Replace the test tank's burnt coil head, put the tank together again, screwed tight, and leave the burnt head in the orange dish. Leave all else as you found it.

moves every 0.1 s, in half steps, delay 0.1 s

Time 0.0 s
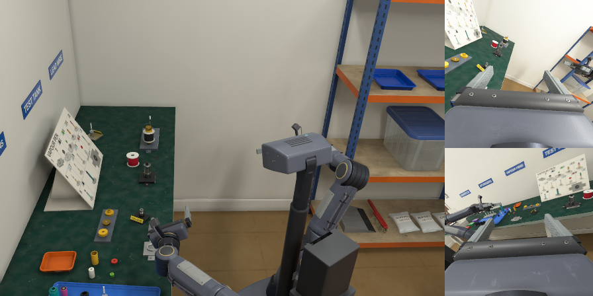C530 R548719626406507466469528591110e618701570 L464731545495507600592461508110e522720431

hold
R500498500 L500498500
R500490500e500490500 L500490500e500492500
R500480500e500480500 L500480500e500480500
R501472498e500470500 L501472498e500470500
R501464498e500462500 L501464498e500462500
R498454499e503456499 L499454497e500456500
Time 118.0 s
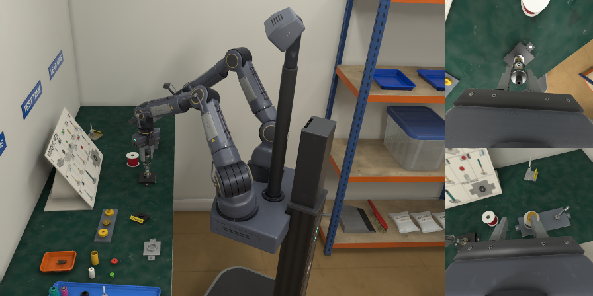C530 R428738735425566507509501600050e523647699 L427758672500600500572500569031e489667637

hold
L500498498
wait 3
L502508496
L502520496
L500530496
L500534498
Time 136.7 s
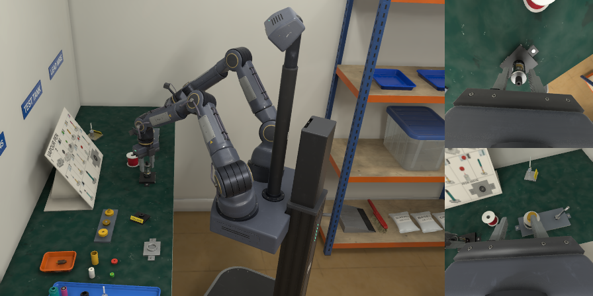C530 R428738735425566507509501600050e523647699 L427771673500600500572500570042e486673640

L502498498500500500460
hold
L500498498500500500468
hold
L500498498500516500500
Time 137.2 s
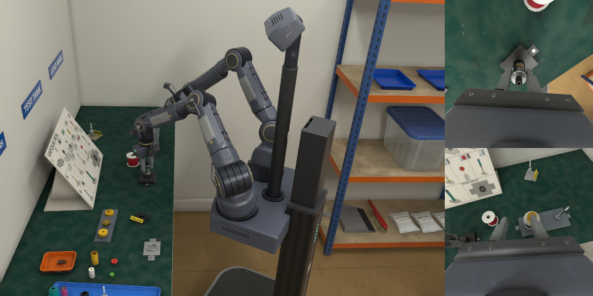C530 R428738735425566507509501600050e523647699 L427771672500600500572500570031e486673640

L500498498502546502500e496498496
L500498498502574500500
L500498498500594500500
L500498498500608500500
L500498498500612500500
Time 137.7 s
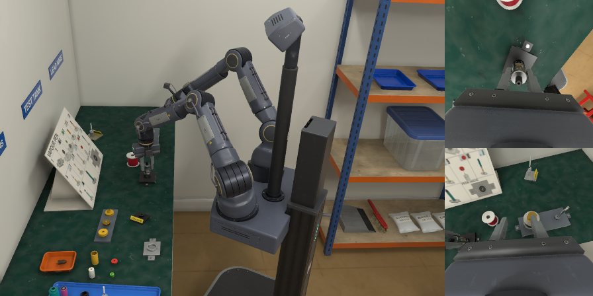C530 R428738735425566507509501600050e523647699 L427771672500600500595500531031e484671638

L500498498500612500500
L500498498502612500500
L500498498502612500500
L500498498500610500500
L500498498500610500500
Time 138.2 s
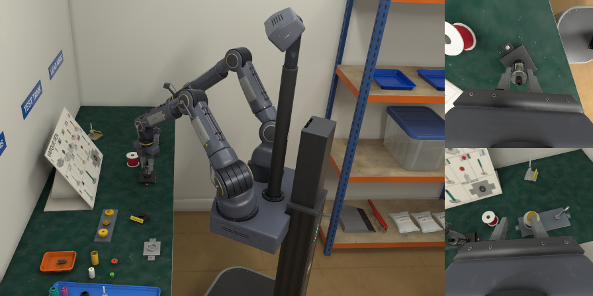C530 R428738735425566507509501600050e523647699 L427771672500600500578500437031e478668632

L500498498500610500500
L500498498500610500500
L500498498502612500500
L500498498500612500500
L500498498500612500500
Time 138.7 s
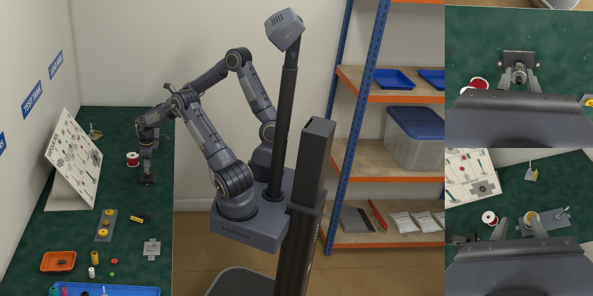C530 R428738735425566507509501600050e523647699 L427771672500600500492500400031e471667626

L500498500502610500500
L500498500500612500500
L500498500500612500500
L500498500502612500500
L500498500502612500500
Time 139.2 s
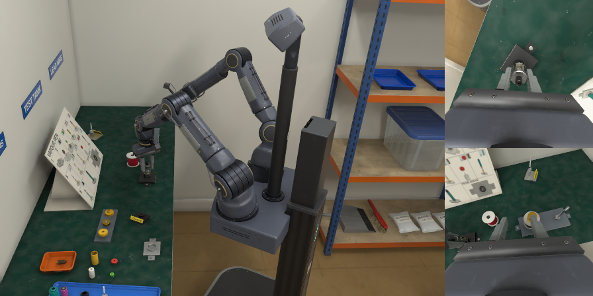C530 R428738735425566507509500600050e523647699 L427771672500600500412500452031e464667620

L500498500500610500500
L500498500500612500500
L500498500500610500500
L500498500500612500500
L502498500500612500500
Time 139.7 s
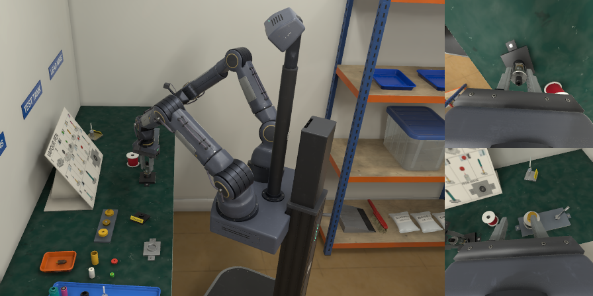C530 R428738735425566507509500600050e523647699 L427771672500600500411500546031e458670614

L502498500502612500500
L502498500500614500500
L502498500500612500500
L502498500500610500500
L502498500500600500500
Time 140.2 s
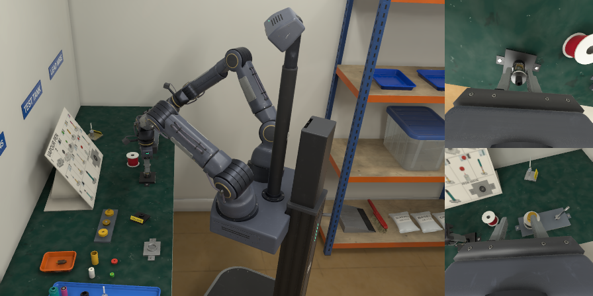C530 R428738735425566507509500600050e523647699 L427771672500600500490500599031e452673609

L502498498500584500500
L502498498500572500500
L502498498500562500500
L502498498500558500500
L502498498500556500500
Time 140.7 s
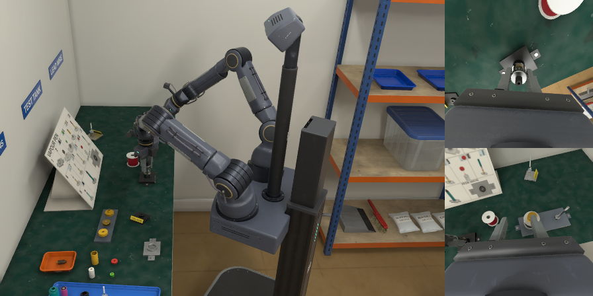C530 R428738735425566507509501600050e523647699 L427771672500600500558500582031e449676606

L502498498500544500500
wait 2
L502498498500502500500
hold
L502498498500502500529
hold
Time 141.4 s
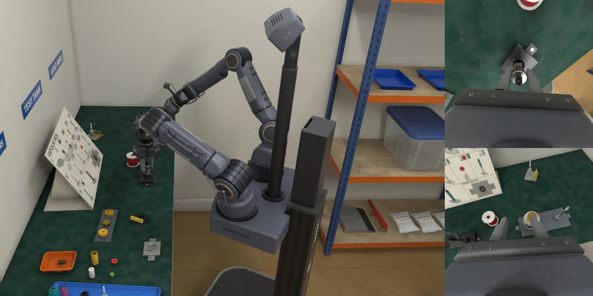C530 R428738735425566507509500600050e523647699 L427771672500600500578500562031e448677605

hold
hold
hold
hold
hold
hold
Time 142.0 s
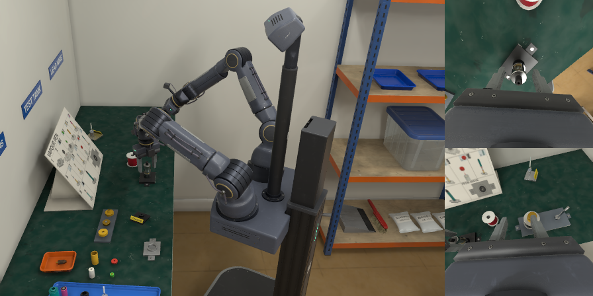C530 R428738735425566507509500600050e523647699 L427771672500600500579500562060e448677605

L500490498
L500476498
L502454498
L502434500
L502420498502496500500
L502416498504490502500
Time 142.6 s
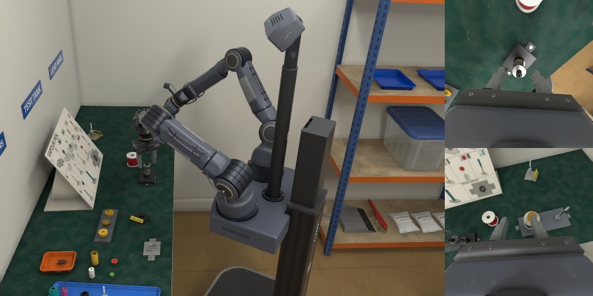C530 R428738735425566507509500600050e523647699 L427763672500600500579500562060e449673603

L504422494510476506500
L508438492518460514500
L512452486528448517500
L514462484536446521500
L514464484540454521500
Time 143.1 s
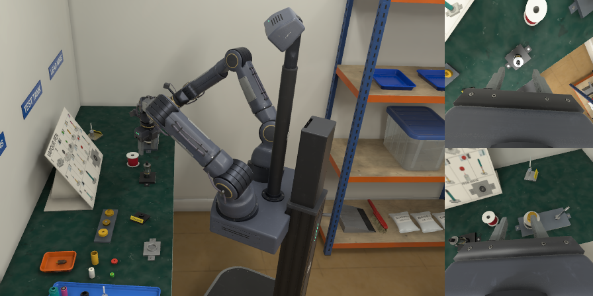C530 R428738735425566507509501600050e523647699 L428746671490599512561497579060e455659594

L514466486540468521500
L512470488532482519500
L508478490522492516500
L506486494512498510500
L504494496
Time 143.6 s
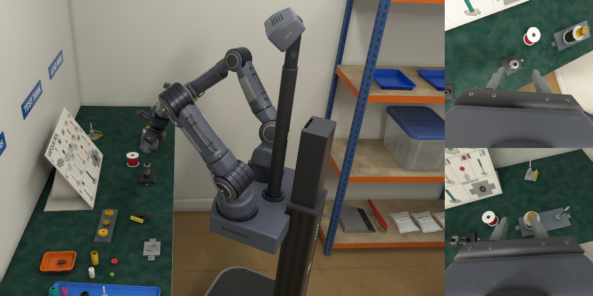C530 R428738735425566507509501600050e523648699 L431738668468588535541479589060e467644584

hold
hold
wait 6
L502498498502500500500
hold
hold
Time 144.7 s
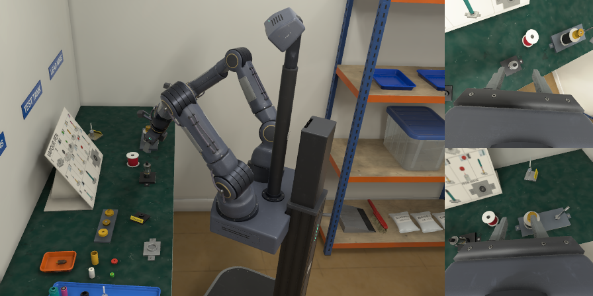C530 R428738735425566507509500600050e523647699 L431738668467587537541478588060e468643583

hold
hold
hold
hold
hold
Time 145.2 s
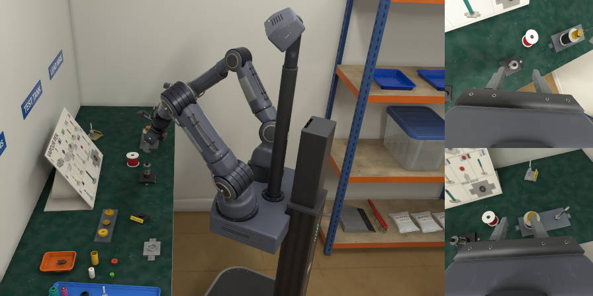C530 R428738735425566507509500600050e523647699 L431738667467587538541477588060e469643583

done
